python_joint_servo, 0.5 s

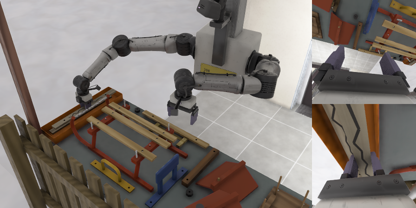R joints 75 72 -101 63 -83 66 -3, 464 -667 88, 0 0 -100, 13 99 0, 35. L joints 110 16 -95 70 108 -97 54, 599 63 436, 0 0 -100, 0 -100 0, 94. Torso joints 334. Base. Camera 1506 543 1298, -65 -44 -62, -55 84 -2
right.servo_j([1.316, 1.264, -1.762, 1.103, -1.440, 1.149, -0.048])
right.gripper.move(0.035)
left.servo_j([1.923, 0.276, -1.653, 1.216, 1.884, -1.701, 0.947])
left.gripper.move(0.094)
torso.move(0.334)
base.move(0.000, 0.000, 0.000)

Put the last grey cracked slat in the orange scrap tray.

right.servo_j([1.255, 1.231, -1.764, 1.057, -1.415, 1.093, -0.068])
right.gripper.move(0.024)
